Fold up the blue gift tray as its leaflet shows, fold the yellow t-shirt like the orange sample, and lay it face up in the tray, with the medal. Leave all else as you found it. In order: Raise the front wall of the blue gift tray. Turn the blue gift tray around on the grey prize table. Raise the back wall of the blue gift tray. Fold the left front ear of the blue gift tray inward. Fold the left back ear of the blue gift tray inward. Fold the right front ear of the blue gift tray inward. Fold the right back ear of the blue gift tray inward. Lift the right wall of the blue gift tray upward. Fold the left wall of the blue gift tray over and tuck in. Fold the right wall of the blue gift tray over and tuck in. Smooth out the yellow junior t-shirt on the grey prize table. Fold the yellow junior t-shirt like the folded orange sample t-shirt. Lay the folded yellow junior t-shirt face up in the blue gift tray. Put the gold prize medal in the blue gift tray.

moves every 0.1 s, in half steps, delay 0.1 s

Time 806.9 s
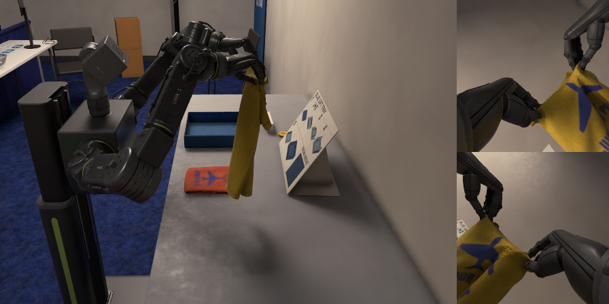C528 R516577505560574529567433533001t513534604i518549607m500546606r489538602l477541592e447605430 L515577540561574473432567530000t512469604i519457606m504457607r489462602l477460592e449586628

B480560500
B479563500
B479565499
B478567499
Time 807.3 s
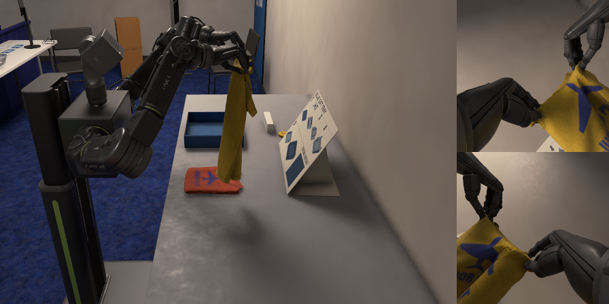C528 R507577530560574529567433533001t513534604i518549607m500546606r489538602l477541592e438605455 L506577565561574473432567530000t512469604i519457606m504457607r489462602l477460592e440586653

B477569499
B477571499
B477571499
B477571500
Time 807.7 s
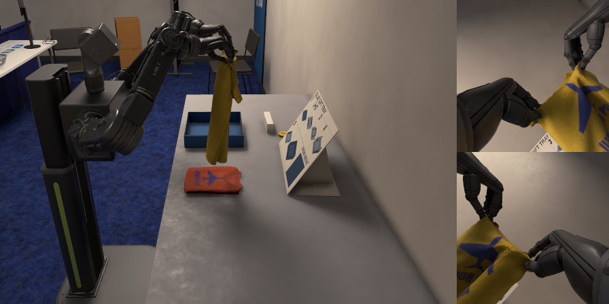C528 R496577558560574529567433533001t513534604i518549607m500546606r489538602l477541592e428605484 L496577594561574472432567530000t512469604i519457606m504457607r489462602l477460592e431586682

B477570500
B477569499
B477568499
B478566499
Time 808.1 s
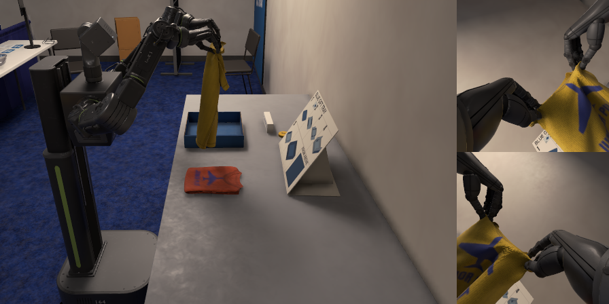C528 R486577589560575528567433533001t513534604i518549607m500546606r489538602l477541592e417605514 L486577624561574472432567530000t512469604i519457606m504457607r489462602l477460592e420586712

B479563500
B480560500
B482557499
B483554499
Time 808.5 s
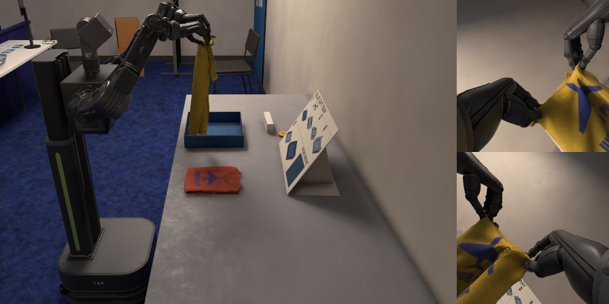C528 R475577619560575528567433533001t513534604i518549607m500546606r489538602l477541592e405605547 L475577654561574472432567530000t512469604i519457606m504457607r489462602l477460592e409586745

B484549500
B485544500
B487539499
B489534499
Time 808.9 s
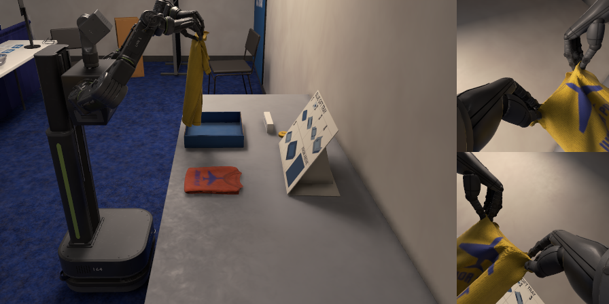C528 R469577637560575528567433533001t513534604i518549607m500546606r489538602l477541592e400605562 L469577673561574472432567530000t512469604i519457606m504457607r489462602l477460592e404586760

B491529500
B492523500
B494517500
B496511500
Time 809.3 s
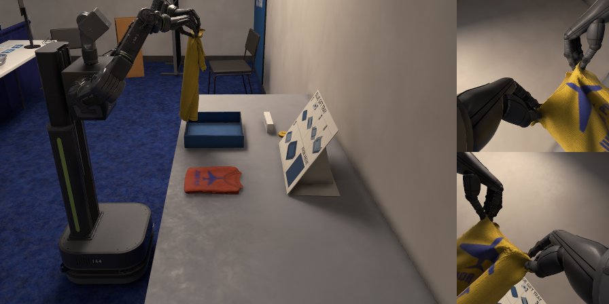C528 R465577650560575528567433532001t513534604i518549607m500546606r489538602l477541592e395605575 L465577685561574472433567531000t513469604i519457606m504457607r489462602l477460592e400586772

B499505500
hold
hold
hold
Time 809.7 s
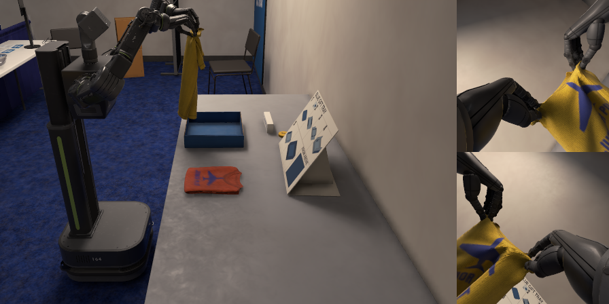C528 R464577653561575528567433532001t513534604i518549607m500546606r489538602l477541592e394605578 L463577688561574472433567531000t513469604i519457606m504457607r489462602l477460592e399586775

hold
L495498503
hold
hold
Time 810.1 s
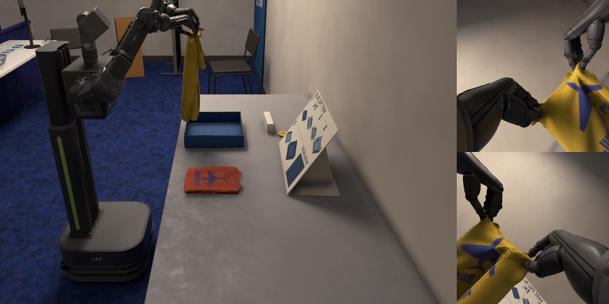C528 R464577652561574528567433532001t513534604i518549607m500546606r489538602l477541592e394605578 L463577687561574472433567531000t513469604i519457606m504457607r489462602l477460592e399586775

hold
hold
hold
hold
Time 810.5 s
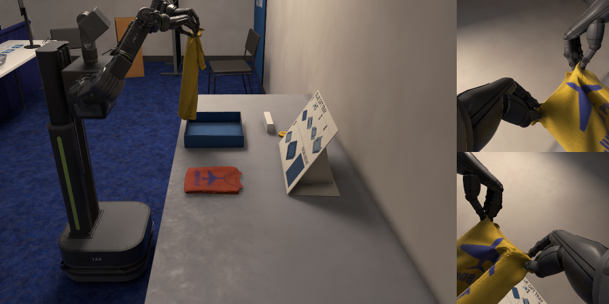C528 R464577652560575528567433532001t513534604i518549607m500546606r489538602l477541592e394605578 L464578687561574472432567531000t512469604i519457606m504457607r489462602l477460592e399586775

hold
hold
hold
hold
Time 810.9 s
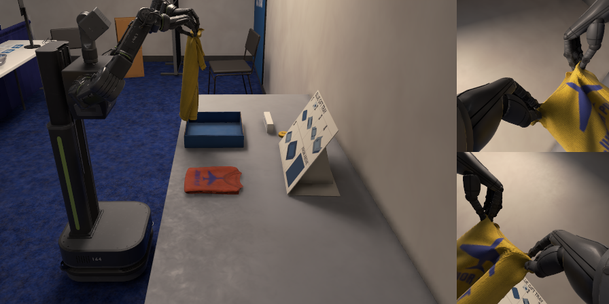C528 R464577652560575528567433532001t513534604i518549607m500546606r489538602l477541592e394605578 L464578687561574472433567531000t512469604i519457606m504457607r489462602l477460592e399586775

hold
hold
hold
hold
